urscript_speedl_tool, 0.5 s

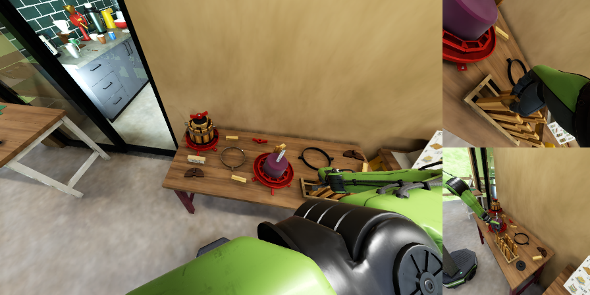R 522 704 310, 42 90 -13, 13 8 99, 6, tips 15 36 124, 24 57 125, 7 57 125, -10 43 56. Base. Head -23 53. Camera 874, 0 80 61, 100 0 0

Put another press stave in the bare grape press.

speedl(in_tool([0.074, 0.067, -0.108, -0.19, -0.22, -0.42]), a=5)
rq_move(255)
set_thumb([0.000, 0.000, 0.000])
set_index([0.000, 0.000, 0.000])
set_middle([0.000, 0.000, 0.000])
set_ring([0.000, 0.000, 0.000])
set_base([0.000, 0.000, 0.000])
set_head([0.00, 0.00])
